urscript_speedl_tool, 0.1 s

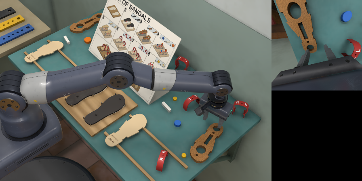R 290 1136 864, 5 100 7, -80 0 60, 51. Base. Camera 1176, 0 75 67, 100 0 0

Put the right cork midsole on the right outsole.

speedl(in_tool([0.074, -0.035, -0.022, 0.00, 0.13, 0.00]), a=5)
rq_move(137)
set_base([0.000, 0.000, 0.00])
